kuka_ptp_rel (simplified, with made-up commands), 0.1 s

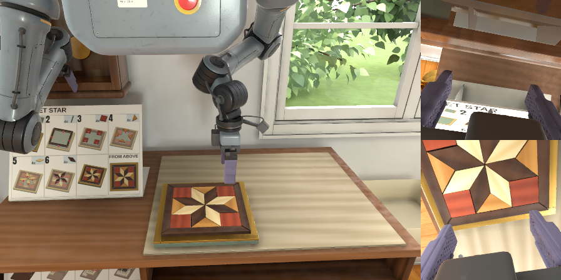R joints 61 9 -136 138 -80 -56 136, 61 -151 159, 0 0 -100, 100 0 0, 94. L joints -18 14 8 144 84 -105 -77, 336 381 323, 56 0 -83, 0 -100 0, 94. Torso joints 566. Base. Camera -678 -65 595, 90 -5 -42, -5 -100 0

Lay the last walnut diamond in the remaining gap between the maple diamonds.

END
